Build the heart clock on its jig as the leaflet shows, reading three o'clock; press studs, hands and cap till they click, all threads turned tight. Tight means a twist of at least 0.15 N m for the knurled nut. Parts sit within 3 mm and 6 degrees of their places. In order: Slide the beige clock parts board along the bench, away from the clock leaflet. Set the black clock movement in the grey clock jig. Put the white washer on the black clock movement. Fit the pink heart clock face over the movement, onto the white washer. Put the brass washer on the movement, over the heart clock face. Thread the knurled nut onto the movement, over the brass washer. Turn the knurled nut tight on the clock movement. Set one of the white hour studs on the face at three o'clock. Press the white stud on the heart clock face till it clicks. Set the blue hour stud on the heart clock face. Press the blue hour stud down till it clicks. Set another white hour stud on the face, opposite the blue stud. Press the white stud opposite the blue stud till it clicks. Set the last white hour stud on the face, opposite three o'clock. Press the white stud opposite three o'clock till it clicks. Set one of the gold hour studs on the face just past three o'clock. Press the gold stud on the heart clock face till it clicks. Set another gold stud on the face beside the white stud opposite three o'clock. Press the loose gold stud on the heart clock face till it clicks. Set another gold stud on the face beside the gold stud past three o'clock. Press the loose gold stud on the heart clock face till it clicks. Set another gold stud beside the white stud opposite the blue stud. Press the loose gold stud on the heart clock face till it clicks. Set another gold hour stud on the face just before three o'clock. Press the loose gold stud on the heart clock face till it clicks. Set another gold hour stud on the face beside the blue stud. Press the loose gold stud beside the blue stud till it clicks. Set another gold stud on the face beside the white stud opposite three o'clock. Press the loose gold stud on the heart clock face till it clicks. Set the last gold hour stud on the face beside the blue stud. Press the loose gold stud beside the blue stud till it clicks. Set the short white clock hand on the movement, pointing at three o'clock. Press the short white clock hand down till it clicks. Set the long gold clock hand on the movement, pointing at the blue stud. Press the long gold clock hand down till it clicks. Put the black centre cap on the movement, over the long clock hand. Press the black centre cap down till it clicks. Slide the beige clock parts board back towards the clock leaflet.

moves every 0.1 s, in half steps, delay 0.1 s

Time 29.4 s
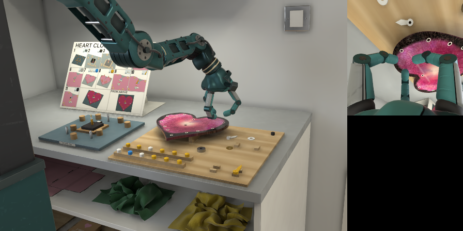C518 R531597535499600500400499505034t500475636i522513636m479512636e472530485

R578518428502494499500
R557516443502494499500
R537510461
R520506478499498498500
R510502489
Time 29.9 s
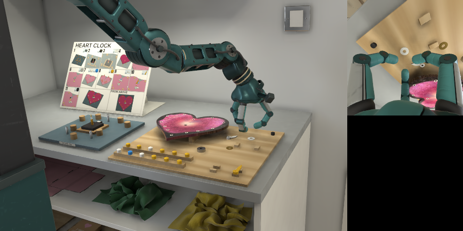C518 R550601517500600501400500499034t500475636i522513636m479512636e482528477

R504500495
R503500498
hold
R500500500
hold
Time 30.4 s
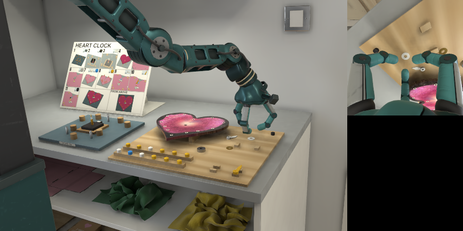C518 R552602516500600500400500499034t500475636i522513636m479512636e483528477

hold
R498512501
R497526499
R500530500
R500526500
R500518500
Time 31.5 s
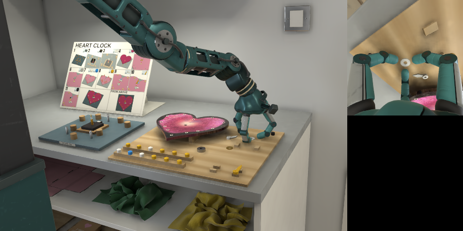C518 R551609516500600500400500499034t500475636i522513636m479512636e485525479

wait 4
Rt500505500i496498500m504498500
R499502498
R499500498i496498500m504498500
Rt500503500i496498500m504498500
Rt500503500i496498500m504498500
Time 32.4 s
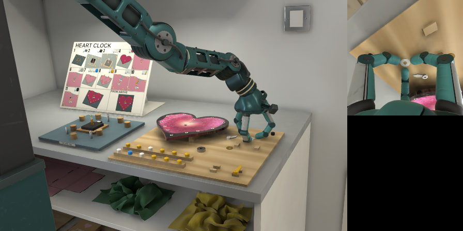C518 R551609516500600500400500499025t500480636i518511636m482510636e485525479

Rt500503500i496498500m504498500
Rt500504500i496498500m504498500
Rt500504500i496498500m504498500
Rt500504500i496498500m504498500
R498502501t500501499i498499498m502499498
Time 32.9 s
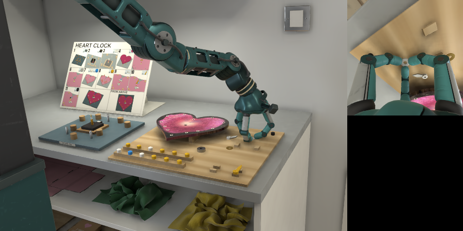C518 R551609515500600500400500499016t500484637i514508637m486508637e485525479

R498502501t500502497i495497496m505497496
R500492500
R497476502
R476458508
R448444516
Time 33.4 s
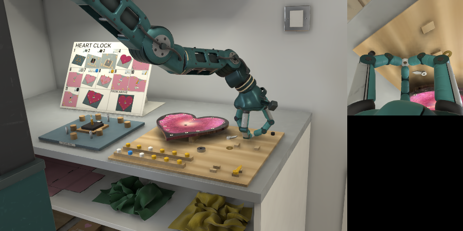C518 R550605516500600500400500499016t500484636i514508637m486508637e483527478

R416444524
R392452532
R383464535498502501500
R381470536
R380476537501502502500
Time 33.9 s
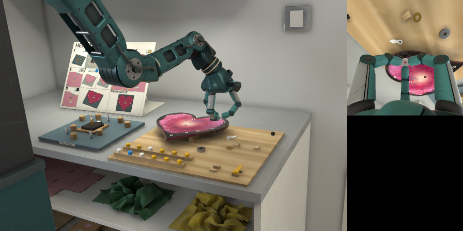C518 R528593523501600500400501499016t500484636i514508637m486508637e465539474

R378478538501502502500
R380482537498502501500
R378486538498502501500
R376488539499502503500
R378490538499502503500
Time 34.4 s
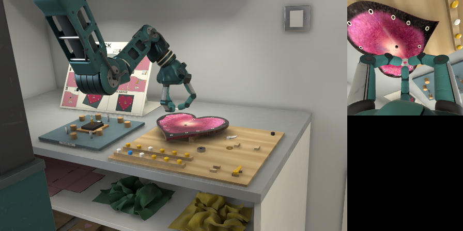C518 R491587534501600500400501501016t500484636i514508637m486508637e450543474

R378494538
R378496538500504500500
R378498538
R379502540499502503500
R378506538499502503500
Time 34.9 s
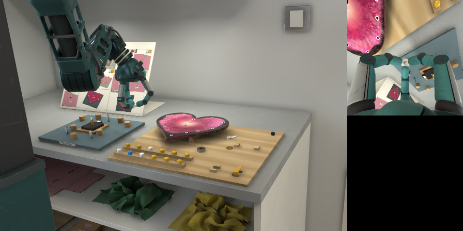C518 R457586544501600500400501504016t500484636i514508637m486508637e438542479

R380508537
R381514536501502502500
R389518534t500501499i495497496m505497496
R419524525
R450528515
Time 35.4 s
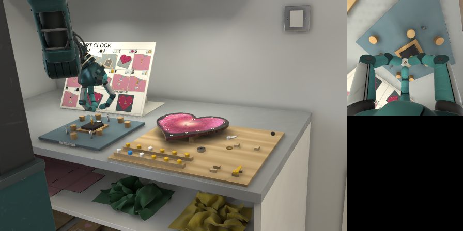C518 R425590554501600500400501505016t500483636i514508636m486508636e425535490

R478528507
R495522503
R501518502
R503514501500502500500
R502510499
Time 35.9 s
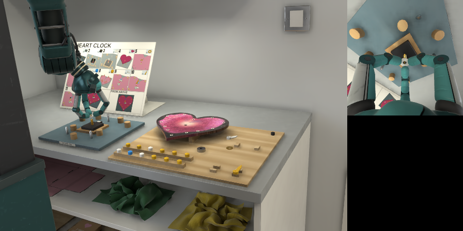C518 R421596555500600500400500505016t500482636i514508636m487508636e421532493

R500504500500500500500
hold
hold
hold
hold
Rt500503499i497497498m504497497
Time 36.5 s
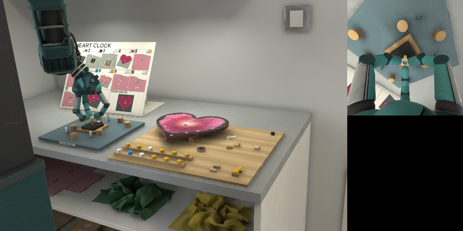C518 R421597555500600500400500506016t500482636i514508636m487508636e421532493

hold
hold
R500502500
R498502501
R498502501
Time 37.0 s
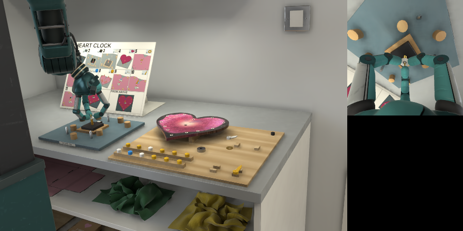C518 R421597555500600500400500506016t500483637i514508636m487508636e421532493

R498504501
R500514500
R500522500
R501528497
R501536497
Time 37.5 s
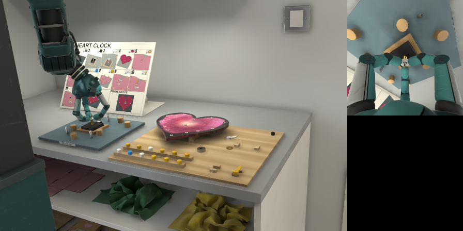C518 R421599556500600501400500506016t500483635i514508635m487508636e421531494

R501536497
hold
Rt500503499m503498498
Ri497498498m502499499
Rt500503498i496497497
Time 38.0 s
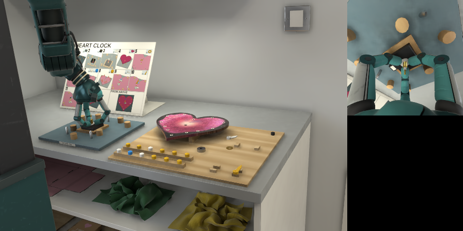C518 R421603556500600500400500506016t500483636i514508636m487507635e421531495

Rm503498499
hold
Rm504498498
Ri495497497
hold
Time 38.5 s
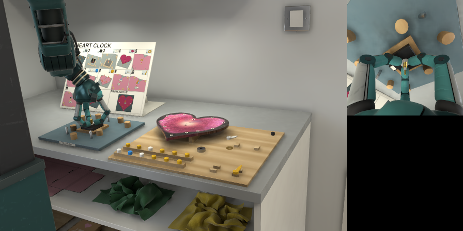C518 R421603556500600500400500506015t500483636i514508636m487507636e421531495

hold
R500502500t500501499i497499498m502499499
Rt500499500i500500499m501500500
Ri501501500m499500500
Rt500499500i502501500m498501500
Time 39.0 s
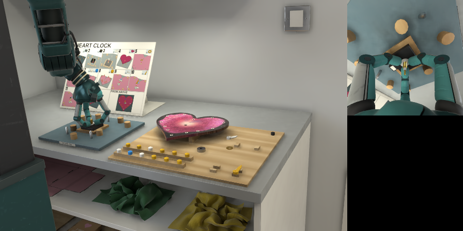C518 R421603556500600500400500506016t500482636i514508636m487507636e421531495

R500498500t500498500i502501500m497502500
R500494500t500497500i503502500m497502500
R500484500t500496500i504502500m494503500
R500472500
R500464500m496502501
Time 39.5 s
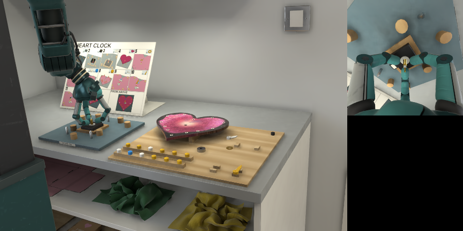C518 R421602556500600500400500506024t500479636i518510636m484510636e421531494

R504458502500504500500i501501501
R524456516502526499500t500499501
R549458533503552498500
R567470548508570497500
R578482553515578498500
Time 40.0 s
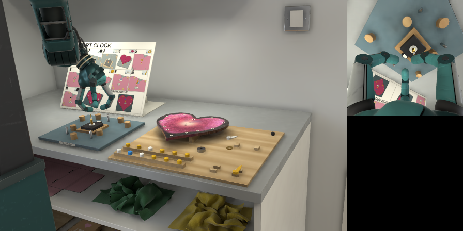C518 R428590560501600503405501533030t500477637i520511637m480512637e423528499

R582490548527576497500
R582494536537574498500
R577498518546570502500
R573500499553564505500
R557502474549552507500
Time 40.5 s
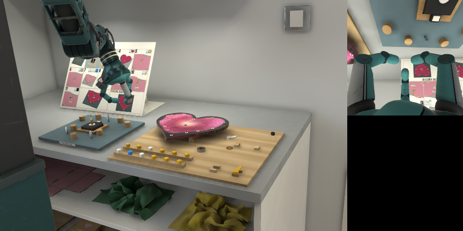C518 R450588571511595531449479583030t500477637i520511637m480512637e434524504

R541502453546540506500
R535504438545536507500
R540504421545546515500
R551504416540558520500
R569504448529568524500
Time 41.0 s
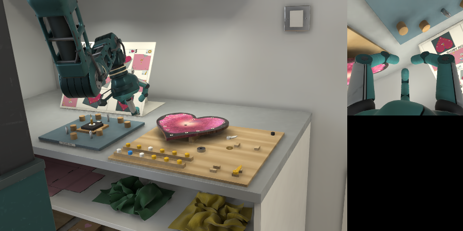C518 R463589555523576560491440580030t500477637i520511637m480512637e440545474

R581504494516572525500
R581506532494562525500
R575506552476550526500
R571502545471548530500
R571502519473554533500
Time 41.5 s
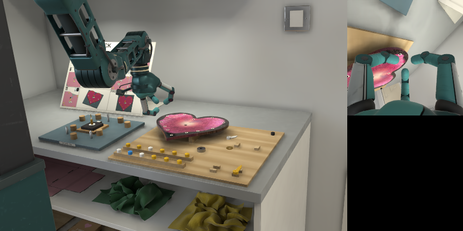C518 R482590557537581545544442569030t500477637i520511637m480512637e449541480

R569502490479560534500
R566504459489568535500
R559508435501570532500
R537510416509564522500
R513510404513558513500
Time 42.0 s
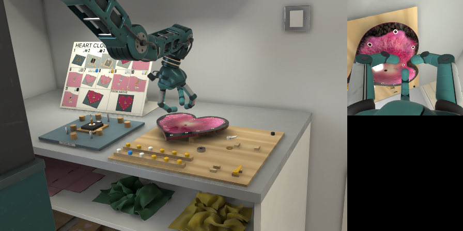C518 R500592551524596514590473533030t500477637i520511637m480512637e467527493

R497506415512542504500
R487504437507526500500
R488504462504516500500
R495504480503508501500
R499502491500504500500
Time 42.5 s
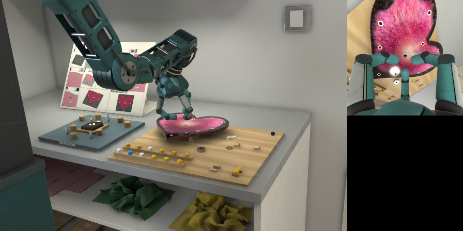C518 R500593531523596515597477496030t500477637i520511637m480512637e462541473

R500502496
hold
hold
hold
R500500500
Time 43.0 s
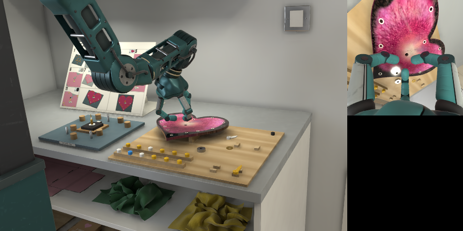C518 R500594530523596514597477495030t500477637i520511637m480512637e461542471

hold
Rt500493505i507504505m494504505
Rt500468512i528516513m473516513
Rt500437508i555532510m445532510
Rt500431496i563536497m437536497
